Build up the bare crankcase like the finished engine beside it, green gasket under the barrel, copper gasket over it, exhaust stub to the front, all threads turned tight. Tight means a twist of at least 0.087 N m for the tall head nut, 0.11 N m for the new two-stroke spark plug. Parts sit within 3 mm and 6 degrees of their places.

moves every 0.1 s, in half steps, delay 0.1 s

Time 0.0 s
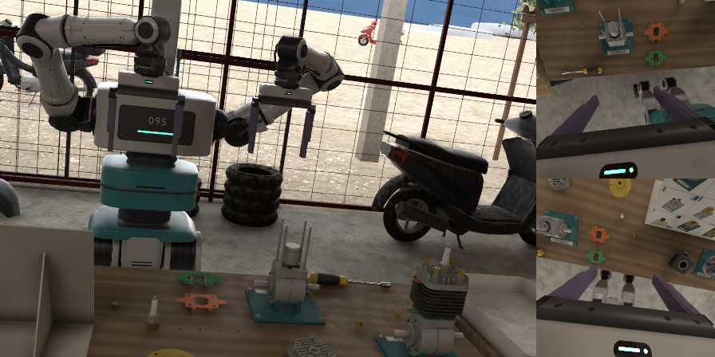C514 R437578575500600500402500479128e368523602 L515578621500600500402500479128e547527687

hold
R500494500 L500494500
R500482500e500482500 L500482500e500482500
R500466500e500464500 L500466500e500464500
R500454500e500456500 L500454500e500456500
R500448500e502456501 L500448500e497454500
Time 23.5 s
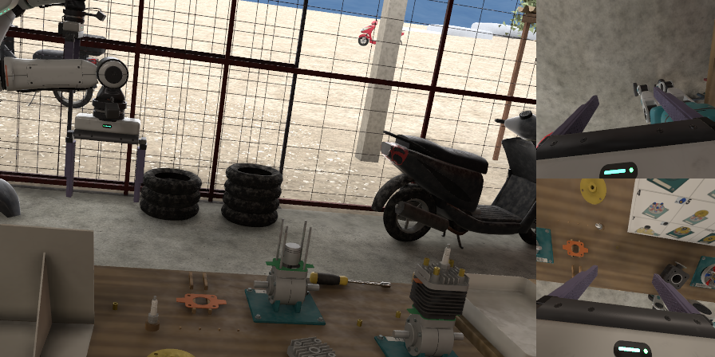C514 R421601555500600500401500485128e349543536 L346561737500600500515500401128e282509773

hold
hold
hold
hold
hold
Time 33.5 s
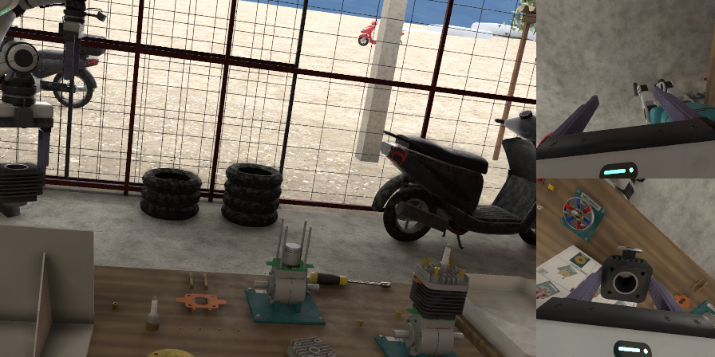C514 R377598550500600499581500558092e314557517 L347561737500600500515500401128e282509773

R517474511501546498500
R515474513501542498500
R515474513500540500500
R515474513500530500500
R514476512500516500500
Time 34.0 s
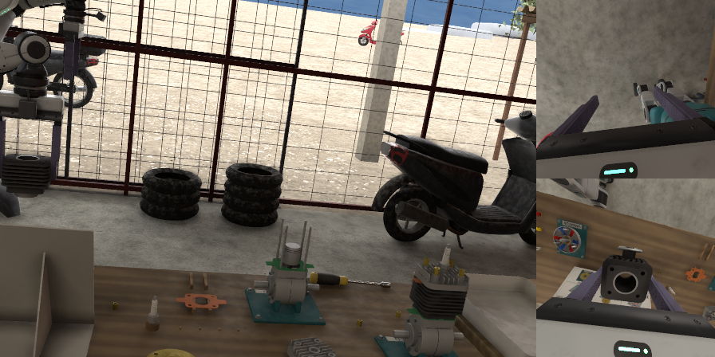C514 R382594553500600500598500520092e320554519 L347561737500600500515500401128e282509773

R509480508500506500500
hold
hold
hold
B503500500
B509500500
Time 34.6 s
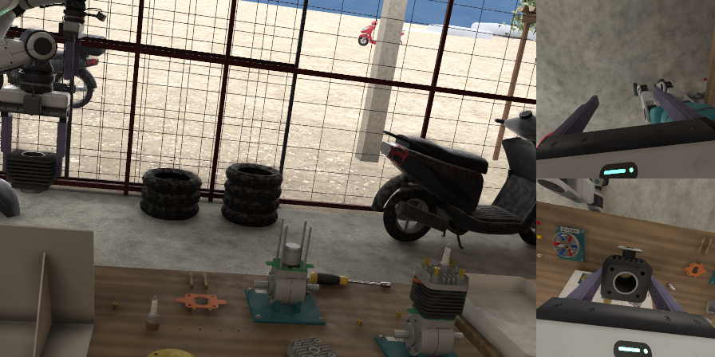C514 R384592554500600500599500516092e323553520 L347561737500600500515500401128e282509773

R500492503500502500500 B518500500
R502492501 B527500499
R502492501500500500500 B536500499
B544500499
B551500499
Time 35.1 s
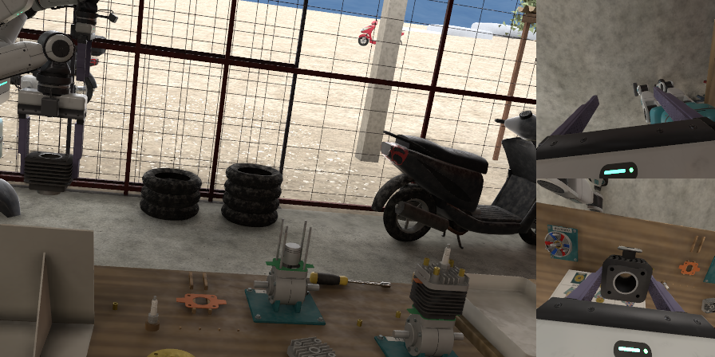C514 R395592556500600500599500515092e334553521 L358561739500600500515500401128e294509775

B557500499
B561500499
B564500499
B567500499
B568500499
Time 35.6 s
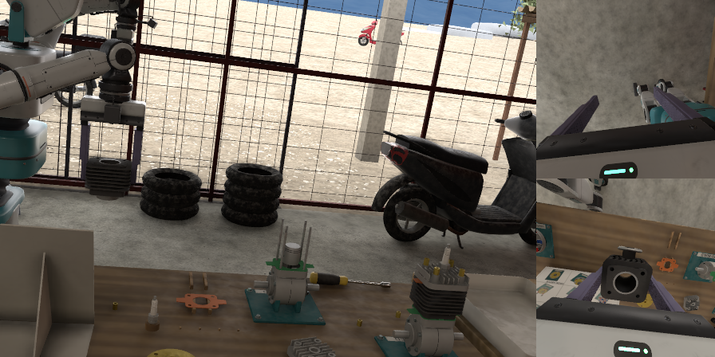C514 R426592560500600500599500515092e365553526 L390561744500600500515500401128e326509780

B567500499
B564500499
B561500499
B557500499
B552500499
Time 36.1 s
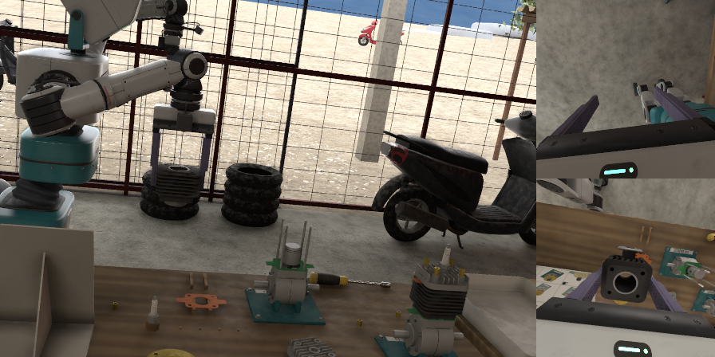C514 R462592565500600500599500514092e401553531 L427561749500600500514500401128e363509785

B545500499
B537500499
B529500500
B520500500
B511500500
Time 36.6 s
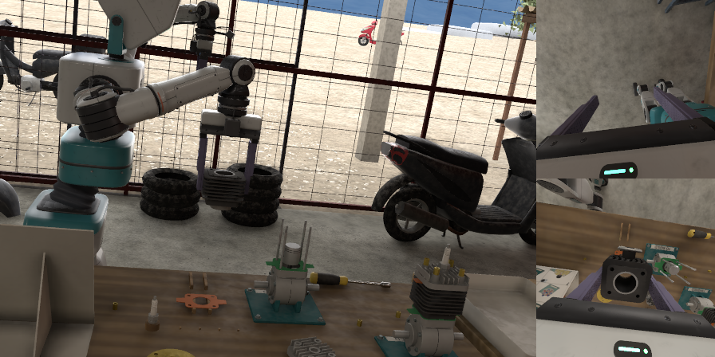C514 R485592568500600500599500514092e424553535 L451561752500600500514500401128e387509789

hold
hold
hold
hold
hold
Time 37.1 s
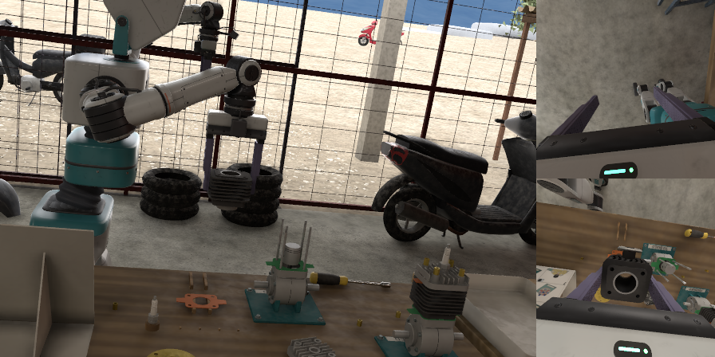C514 R488592569500600500599500514092e427553535 L453561752500600500514500401128e389509789

R517490504
R539490507
R560490509
R575490511
R582490511
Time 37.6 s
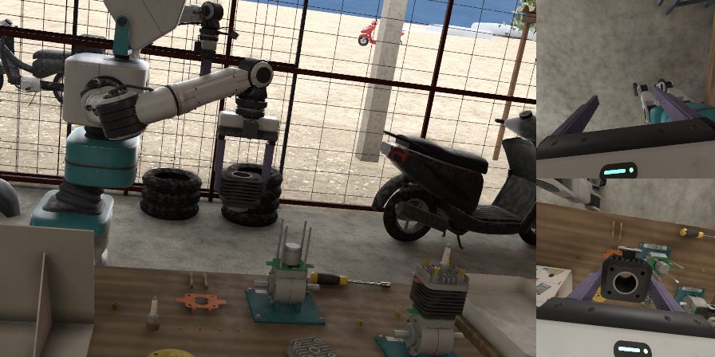C514 R496592570500600500599500514092e433551537 L453561752500600500514500401128e389509789

R582490511
R582492511498498499500
R580492510
R572496511e550484543
R562500510e540486539
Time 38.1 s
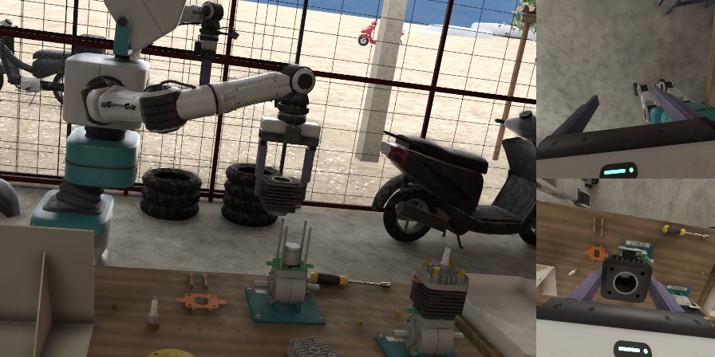C514 R519593572499600500599501515092e452547548 L453561752500600500514500401128e389509789

R542504506e525494526
R523508504e512504513
R509508502e500504503
R500506500e498502499
R497498500e498500499
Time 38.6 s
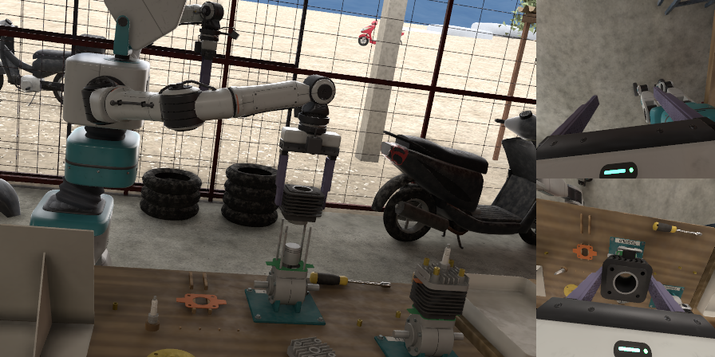C514 R529598574500600500599500515092e459547555 L454561752500600500514500401128e389509789

Re500498500
hold
hold
hold
hold
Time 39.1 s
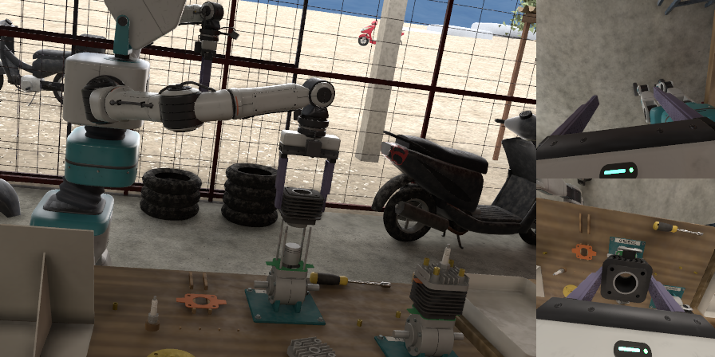C514 R529599574500600500599500515092e458547554 L453561752500600500514500401128e389509789

hold
hold
hold
R496486502
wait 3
R497490503
hold
hold
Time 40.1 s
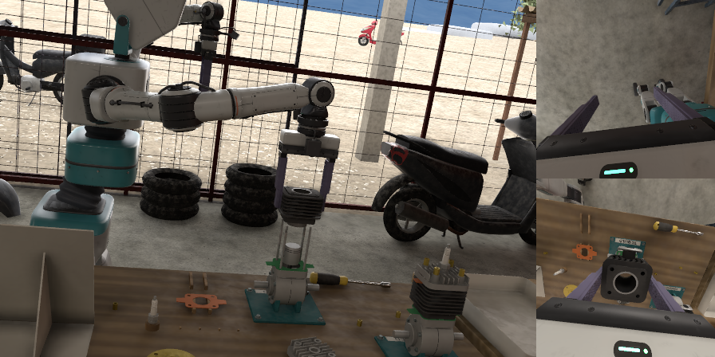C514 R529598574500600500599500515092e458547554 L454561752500600500514500401128e389509789

hold
hold
R499492502503498500500
R499494502
R499496502
R497498503
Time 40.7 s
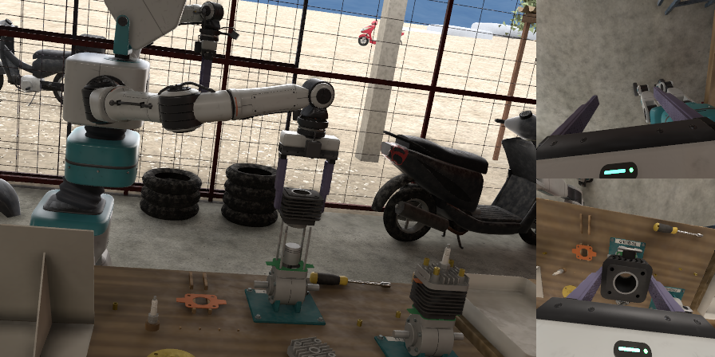C514 R529599574500600501599500516092e458547554 L453561752500600500514500401128e389509789

R497500503
R499498502
R499498502
R499498502
R497498500
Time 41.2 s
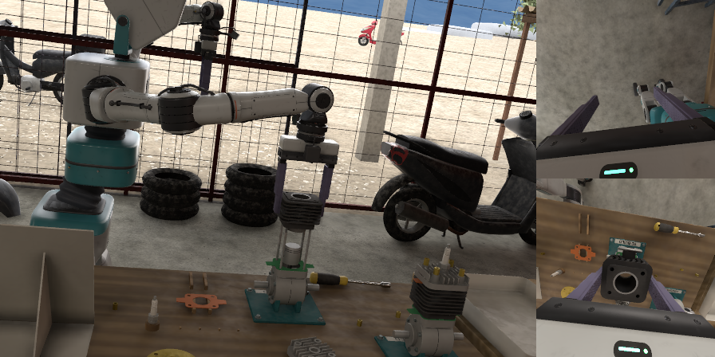C514 R529602574500600501599500516092e458548554 L453561752500600500514500401128e389509789

R497496500
hold
hold
hold
R497502503
R499518502
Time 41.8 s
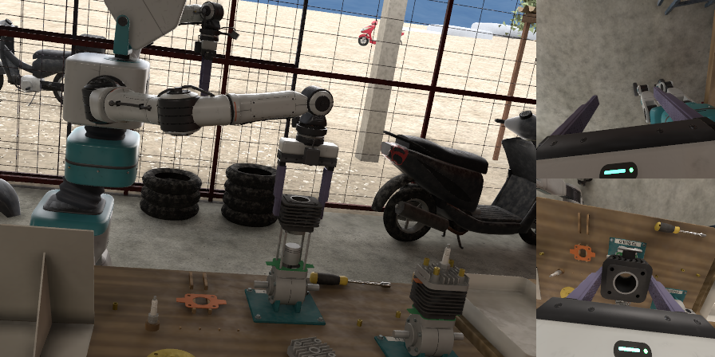C514 R529603574500600501599500516092e458549553 L453561752500600500514500401128e389509789

R499528502
R499528502
R499528502
R497528500
R497528500
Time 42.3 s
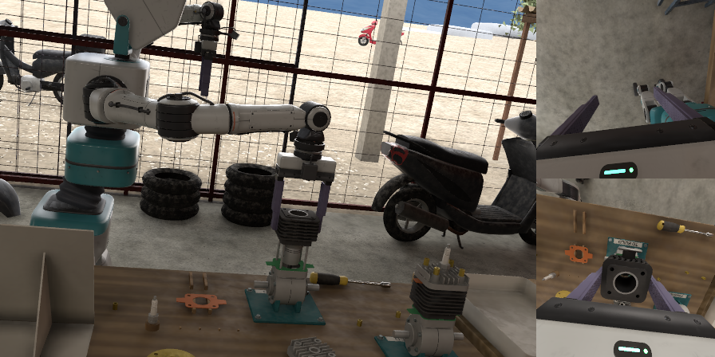C514 R529613574500600501599500516092e457552552 L453561752500600500514500401128e389509789

R499528502
R497528503
R497526503
R499520502
R499514502
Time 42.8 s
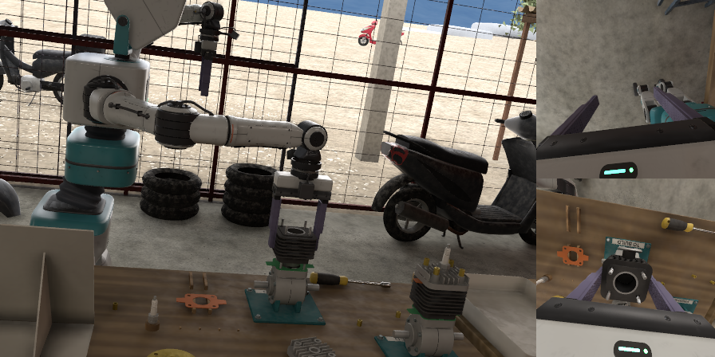C514 R529624574500600501599500516092e457556552 L454561752500600500514500401128e389509789

R499506502
R499500502
hold
hold
R500492500
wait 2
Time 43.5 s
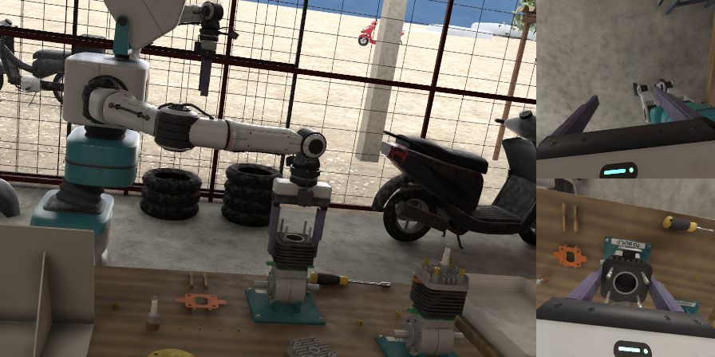C514 R529627574500600501599500516092e457557552 L453561752500600500514500401128e389509789

hold
R499490502
hold
hold
hold
R499490502500500500536
R499498502
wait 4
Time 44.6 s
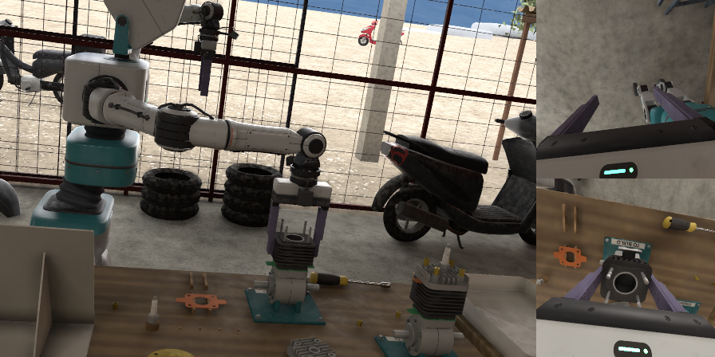C514 R529627574500600501599500516108e457557552 L453561752500600500514500401128e389509789

hold
R498498499
R498488499
R497470500
R497452500
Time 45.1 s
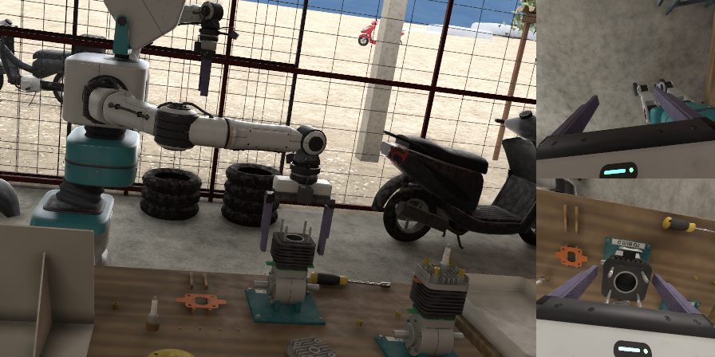C514 R529625574500600501599500516128e457557552 L453561753500600500514500401128e389509789

R500436500
R500428500
R500432500
R500444500
R500456500
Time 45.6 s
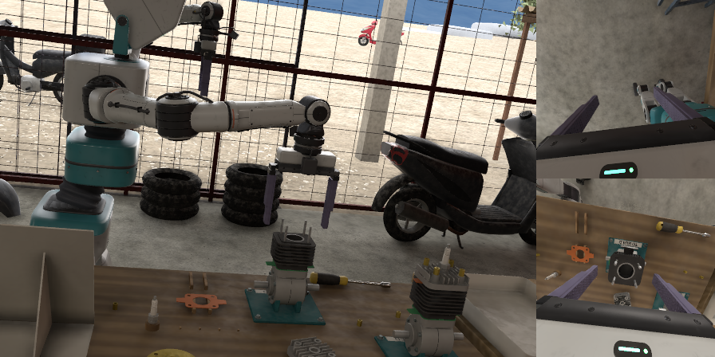C514 R529607574500600501599500516128e457552552 L453561753500600500514500401128e389509789

R498466499
R498480499
R500492500498500499500
hold
hold
